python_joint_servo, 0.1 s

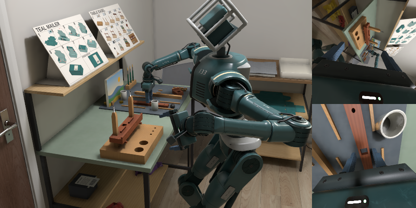R joints 103 95 -120 104 -95 75 -148, 329 -510 46, 0 0 -100, 39 92 0, 48. L joints 99 119 -90 122 -37 66 -154, 309 357 273, 44 -75 -49, 24 -43 87, 110. Torso joints 372. Base. Camera 426 1409 835, -7 -92 -39, -100 8 -3
right.servo_j([1.806, 1.660, -2.087, 1.812, -1.658, 1.307, -2.576])
right.gripper.move(0.048)
left.servo_j([1.723, 2.072, -1.562, 2.132, -0.651, 1.155, -2.689])
left.gripper.move(0.110)
torso.move(0.372)
base.move(0.000, 0.000, 0.000)

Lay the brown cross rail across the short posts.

right.servo_j([1.777, 1.645, -2.109, 1.802, -1.664, 1.259, -2.570])
left.servo_j([1.723, 2.073, -1.562, 2.133, -0.651, 1.155, -2.690])
